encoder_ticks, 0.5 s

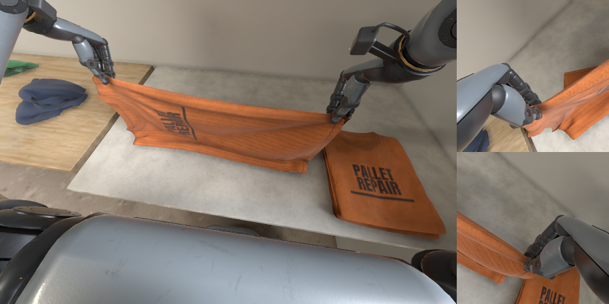R joints 49 85 -15 126 -92 100 -124, 408 -196 241, -17 2 -98, 98 -9 -17, 0, tips 16 36 124, 24 52 125, 6 53 125, -13 48 121. L joints 11 76 22 122 83 -100 25, 468 395 244, -16 1 -99, -98 10 16, 0, tips 16 -35 124, 24 -51 125, 6 -52 126, -13 -48 121. Torso joints 550. Base. Head 8 58. Camera 119 10 490, 53 7 -85, 14 -99 0
2606,3017,1881,3481,996,3182,638,0,16,36,124,24,52,125,6,53,125,-13,48,121,2173,2914,2303,3436,2988,908,2329,0,16,-35,124,24,-51,125,6,-52,126,-13,-48,121,550,0,0,2048,2138,2707

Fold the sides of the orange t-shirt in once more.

2605,3011,1870,3475,985,3177,633,0,23,79,101,22,25,111,6,39,117,-13,49,121,2185,2922,2277,3427,2984,916,2328,0,23,-77,101,22,-25,111,6,-37,117,-12,-49,121,550,0,0,2048,2137,2707
